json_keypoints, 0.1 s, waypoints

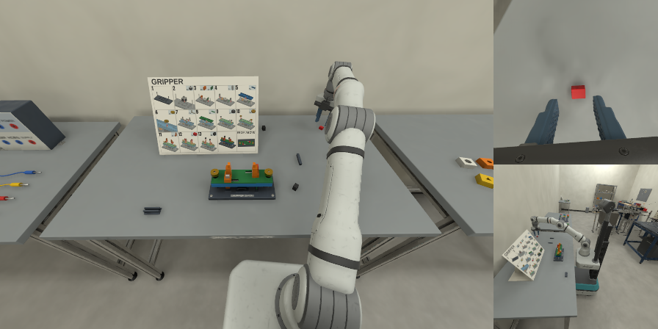R 766 -149 45, 0 0 -100, -68 -74 1, 41. Base. Camera 4 156 524, 68 6 -73, 8 -100 0
{"arm": {"points": [766.1, -148.4, 165.4, 786.5, -126.5, 45.3, 745.2, -171.4, 45.6]}, "base": [0.0, 0.0, 0.000]}

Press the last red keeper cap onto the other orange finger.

{"arm": {"points": [764.0, -152.8, 137.2, 785.8, -131.7, 17.1, 743.0, -175.1, 17.2]}, "base": [-0.1, 0.0, 0.000]}
